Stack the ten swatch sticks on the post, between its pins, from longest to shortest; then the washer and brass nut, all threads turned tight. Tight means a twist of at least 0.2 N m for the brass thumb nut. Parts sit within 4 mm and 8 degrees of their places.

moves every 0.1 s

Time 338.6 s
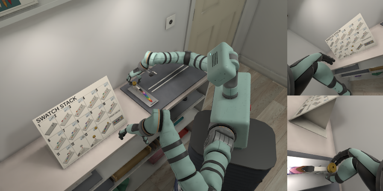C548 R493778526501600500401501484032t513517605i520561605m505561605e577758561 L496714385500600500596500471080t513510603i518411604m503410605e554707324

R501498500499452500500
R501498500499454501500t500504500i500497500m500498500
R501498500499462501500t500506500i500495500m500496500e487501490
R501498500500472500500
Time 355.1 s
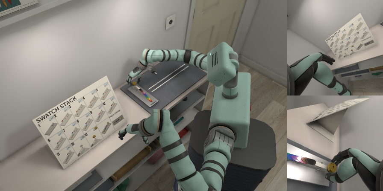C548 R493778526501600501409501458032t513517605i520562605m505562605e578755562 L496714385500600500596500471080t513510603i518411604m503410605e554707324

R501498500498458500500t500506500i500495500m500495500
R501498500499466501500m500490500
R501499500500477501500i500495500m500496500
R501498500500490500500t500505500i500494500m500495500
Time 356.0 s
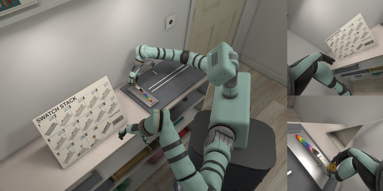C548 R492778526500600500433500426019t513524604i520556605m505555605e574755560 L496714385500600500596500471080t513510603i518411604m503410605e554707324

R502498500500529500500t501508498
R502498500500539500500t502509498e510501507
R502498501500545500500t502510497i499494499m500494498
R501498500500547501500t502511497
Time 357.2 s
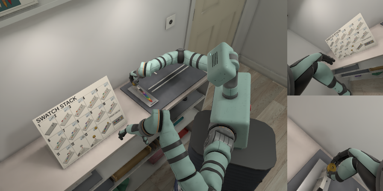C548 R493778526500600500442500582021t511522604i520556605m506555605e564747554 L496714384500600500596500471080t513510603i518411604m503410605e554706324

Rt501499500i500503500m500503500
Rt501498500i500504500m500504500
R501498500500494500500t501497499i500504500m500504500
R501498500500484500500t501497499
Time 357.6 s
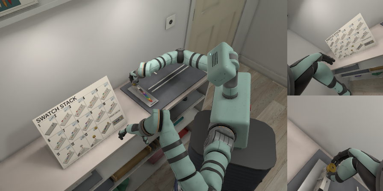C548 R493778526500600500441500580027t512520604i520560605m506559605e564747554 L496714385500600500596500471080t513510603i518411604m503410605e554707324

R502499500499472500500t501498500m500503500
R502499500499461500500
R502499501500454500500t500499501
R501499501500452500500
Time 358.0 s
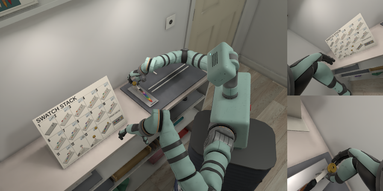C548 R493778525501600500407500538031t513518604i520561605m506561605e573752560 L496714385500600500596500471080t513510603i518411604m503410605e554707324

R501499501499452500500
R501499501499453500500e512509505
R501498501499453501500
R501498500499452500500
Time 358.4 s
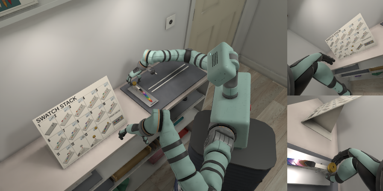C548 R493778526500600501406501467031t512517605i520561605m506562605e578755563 L496714385500600500596500471080t513510603i518411604m503410605e554707324

R501498500499457500500t500506500i500496500m500495500
R501498500499466501500
R501498500500478501500i500496500
R501498500500491500500t500505500i500496500m500495500
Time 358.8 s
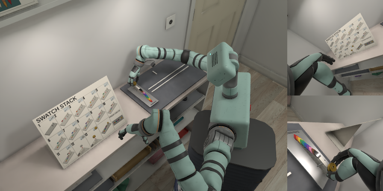C548 R493778526500600500434500424023t512522605i520558605m506557605e574754560 L496714385500600500596500471080t513510603i518411604m503410605e554707324

Rt500500499i499500500m499500500
Rt501504499i500498500m500498500
R502499500500506500500t501508498i499497499m500497499
R501499500500516500500t501509498i500496499m500496498
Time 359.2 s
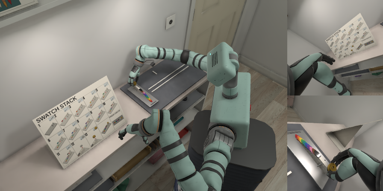C548 R493778526500600500433500426020t513524604i520557605m505557605e575754560 L496714385500600500596500471080t513510603i518411604m503410605e554707324

R501499500500528500500t501509498i499495499m500495498e509503505
R502499500500539500500t501510498i500495499m500495498
R501498500500546500500i499494499
R501499500500547500500t502511497m500494498e498497501
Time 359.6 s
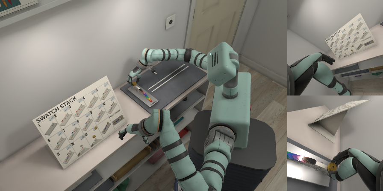C548 R493778526501600500404501472018t511525604i520556605m506555605e579753563 L496714385500600500596500471080t513510603i518411604m503410605e554706324

R501499500500547501500t503512496i499494498
R501499500500548501500t503513496i499492498m499493498
R501499500500548500500i499493498m499494498
R500498500500548500500
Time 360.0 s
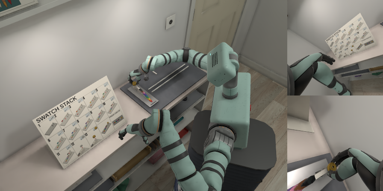C548 R493778526500600499410500543017t512525604i520556605m505554604e573751560 L496714385500600500596500471080t513510603i518411604m503410605e554707324

R500498500501542500500t501507498i499497499m500498499
R500498500501534500500t500501500i500501500m501501500
R500498501500522500500t500499500m501502500
R501498501500509499500t501499500i500502500m500502500
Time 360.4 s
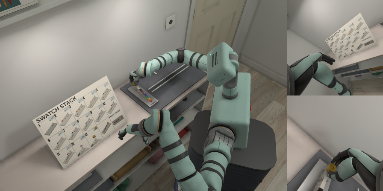C548 R493778526499600500442500582020t510522605i520556605m506555604e564746554 L496714384500600500596500471080t513510603i518411604m503410605e554707324

Rt501499500i500503500m500503500
Rt502499500i500504500m500503500
R501499500500494500500t502496499i500504500m500505500
R501499500500484500500t502495500
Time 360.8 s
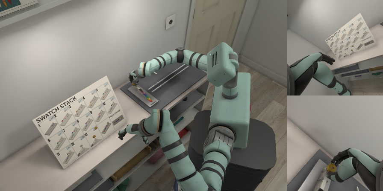C548 R492778526500600500441500580026t512520604i520560605m506558604e564746554 L496714385500600500596500471080t513510603i518411604m503410605e554707324

R502499501500472500500m500503501
R502499501500461500500t500498500
R502499501499454500500
R502498501499452500500
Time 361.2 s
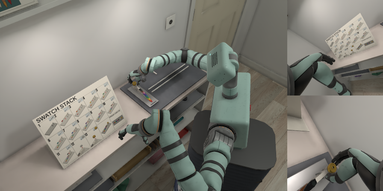C548 R493778525501600500407501538032t513517604i520561605m506561605e573751560 L496714385500600500596500471080t513510603i518411604m503410605e554707324

R501498501500452500500
R501499501499453501500e512509504
R501499500499453501500
R501498500499452500500
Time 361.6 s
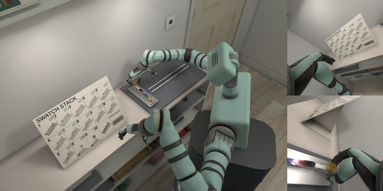C548 R493778526500600501406500467032t512517604i520561605m506561605e579754563 L496714385500600500596500471080t513510603i518411604m503410605e554706324

R501498500499457500500t500505501i500496501m500495500
R500498500499466500500t500510501i500491501
R501498500500478500500t500505500i500496500m500495500
R502498500500490501500t500506500i500494500m500494500
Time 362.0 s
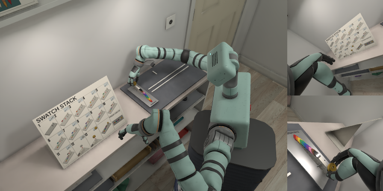C548 R493778526500600500434500425021t512523605i520557606m506557605e574754560 L496714385500600500596500471080t513510603i518411604m503410605e554706324

Rt500503499i499496499m500498499
Rt501508497i499493498m500497498
Rt501511497i499493498m500496498
R501499501500506499500t501512497i499492498m500495498
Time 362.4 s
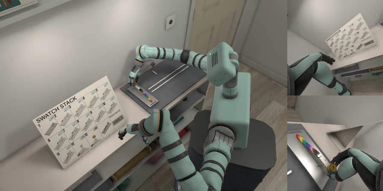C548 R493778526500600500435500424019t513524604i520556606m506556605e574754560 L496714385500600500596500471080t513510603i518411604m503410605e554707324

R501498501500517499500t501512497i499492498m500494498e505503503
R502498501501529500500
R501499501501539500500
R501499501500545500500t503512496i498491497e506497505
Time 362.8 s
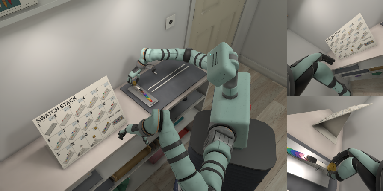C548 R493778526501600500407501463018t512525604i521555606m506555605e578754563 L496714385500600500596500471080t513510603i518411604m503410605e554707324

R502498500500547501500
R501499500500548501500
R501499500500548500500
R501498500500547500500
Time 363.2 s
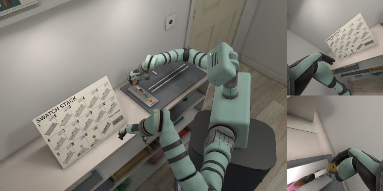C548 R493778526501600500406501534018t512524604i520555605m506555605e575751562 L496714385500600500596500471080t513510603i518411604m503410605e554706324

R501498501500547500500
R501498501501543500500t501506498i499496499m500498499
R501498501501534500500t500501500i500501500m500501500
R501498501501522500500t500499500e485495487
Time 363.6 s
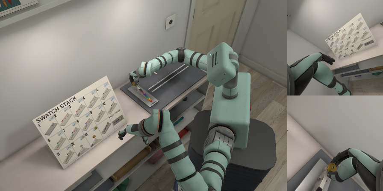C548 R493778526500600500440500580020t511522604i520555605m506555604e565746555 L496714384500600500596500471080t513510603i518411604m503410605e554706324

R501498501500510500500i500503500m500502500
Rt501499500i500503500m500503500
Rt501499500i500504500m500504500
R501498500500494500500t501496500i500504500m500505500
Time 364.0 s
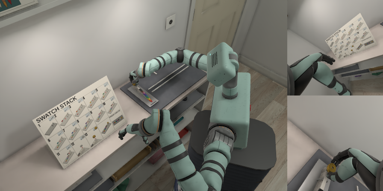C548 R493778526500600500443500582025t511520604i520559605m506558604e563746554 L496714385500600500596500471080t513510603i518411604m503410605e554707324

R501498500500484500500t502496500m500504501
R502499500500472500500i500502500
R502499500499461500500
R502499501499454500500
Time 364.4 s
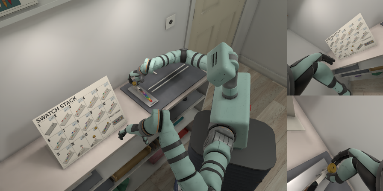C548 R493778525501600500411501546032t513517604i520561605m506561605e570750558 L496714385500600500596500471080t513510603i518411604m503410605e554707324

R502499501500452500500
R501498501500452501500
R500498501499452501500
R501498501499453500500
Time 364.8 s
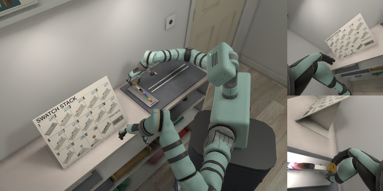C548 R493778526501600501403501476032t513517604i520561605m506561605e578753563 L496714385500600500596500471080t513510603i518411604m503410605e554707324

R501499500499453500500
R501498500498457500500t500505500i500495500m500495500e489505490
R501498500499466500500
R501498500500478500500t500505500i500495500m500494500
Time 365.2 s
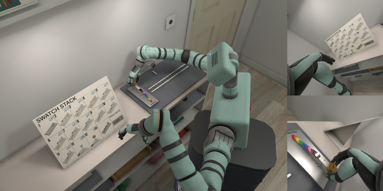C548 R493778526500600500432500427025t513520604i520558605m506557606e575754561 L496714385500600500596500471080t513510603i518411604m503410605e554707324

R501498500500491500500t500504500i500495500m500494500
Rt500504500i499500500m500499500
Rt499504500i500501500m500501499
R502499501500506500500t500501500i500497500m500497499
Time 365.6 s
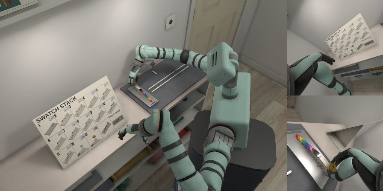C548 R493778526500600500434500424021t513523605i520558606m506557606e574754560 L496714385500600500596500471080t513510603i518411604m503410605e554707324

R502499500500516500500t500506499i500493499m499493498
R501499500500528500500t501510497i499490498m499490497
R502499501500539500500t502512496
R502499501500546501500t503514496i498491498m500492498e507497505
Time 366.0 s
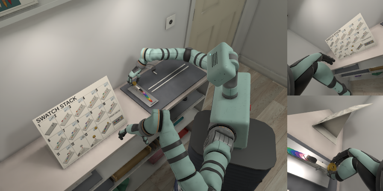C548 R493778526501600500407501463017t512524604i520555606m505554605e578753563 L496714385500600500596500471080t513510603i518411604m503410605e554707324

R502499500500548501500
R502498500500548500500
R501499500500548500500t502513496i499491497m500492497
R501499500501548501500
